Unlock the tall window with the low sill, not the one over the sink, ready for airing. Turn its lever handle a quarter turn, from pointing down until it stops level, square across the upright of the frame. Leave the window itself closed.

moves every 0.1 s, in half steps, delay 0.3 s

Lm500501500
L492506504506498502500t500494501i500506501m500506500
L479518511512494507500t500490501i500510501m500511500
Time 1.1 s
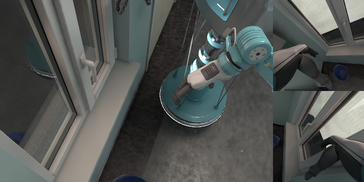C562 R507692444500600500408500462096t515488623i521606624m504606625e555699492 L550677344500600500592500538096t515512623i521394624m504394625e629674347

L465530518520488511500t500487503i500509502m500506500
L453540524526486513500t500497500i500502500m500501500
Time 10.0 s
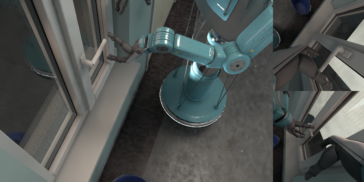C562 R506692444500600500408500462096t515488623i521606624m504606625e555699492 L487709407409505541502401516096t515512623i521398625m504394625e600704393

L526500490
L512500494
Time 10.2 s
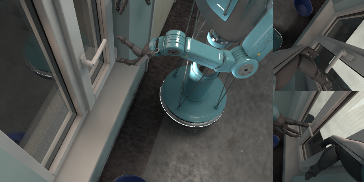C562 R507692444500600500408500462096t515488623i521606624m504606625e555699492 L495709404409505541502401516096t515512623i521399626m504394625e607707391

hold
hold
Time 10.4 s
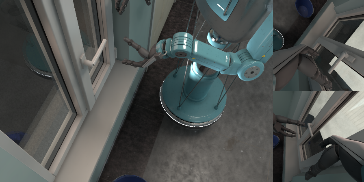C562 R507692444500600500408500462096t515488623i521606624m504606625e555699492 L500709403409505542502401516096t515512623i521399626m504394625e612708390

hold
hold
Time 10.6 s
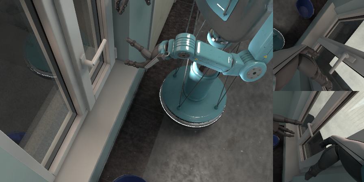C562 R507692444500600500408500462096t515488623i521606624m504606625e555699492 L502709402409505542502401516096t515512623i521399626m504394625e613708389

hold
L499500502
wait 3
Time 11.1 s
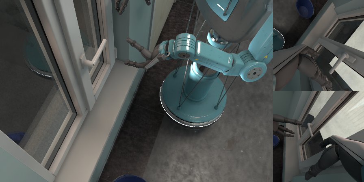C562 R507692444500600500408500462096t515488623i521606624m504606625e555699492 L502709402409505542502401516096t515512623i521399626m504394625e613708389

hold
hold
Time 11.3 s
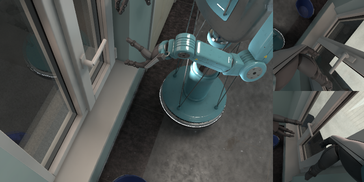C562 R507692444500600500408500462096t515488623i521606624m504606625e555699492 L502709402409505542502401516096t515512623i521399626m504394625e613708389

hold
hold
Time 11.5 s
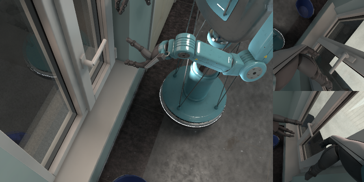C562 R507692444500600500408500462096t515488623i521606624m504606625e555699492 L502709402409505542502401516096t515512623i521399626m504394625e613708389

hold
hold
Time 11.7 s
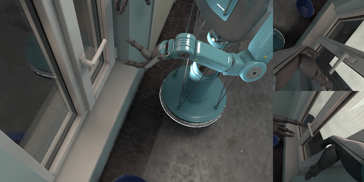C562 R507692444500600500408500462096t515488623i521606624m504606625e555699492 L502709402409505542502401516096t515512623i521399626m504394625e613708389

hold
hold
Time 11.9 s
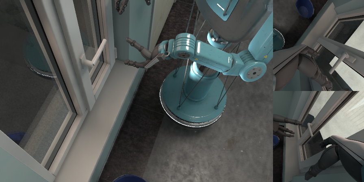C562 R507692444500600500408500462096t515488623i521606624m504606625e555699492 L502709402409505542502401516096t515512623i521399626m504394625e613708389

hold
hold
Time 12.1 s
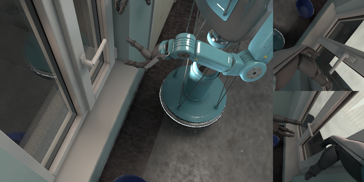C562 R507692444500600500408500462096t515488623i521606624m504606625e555699492 L502709402409505542502401516096t515512623i521399626m504394625e613708389

hold
hold
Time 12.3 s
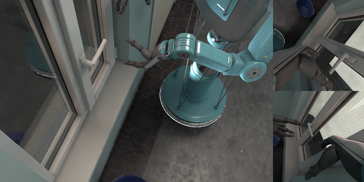C562 R507692444500600500408500462096t515488623i521606624m504606625e555699492 L502709402409505542502401516096t515512623i521399626m504394625e613708389

hold
hold
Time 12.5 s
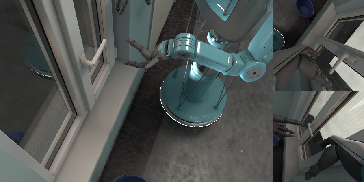C562 R507692444500600500408500462096t515488623i521606624m504606625e555699492 L502709402409505542502401516096t515512623i521399626m504394625e613708389

done
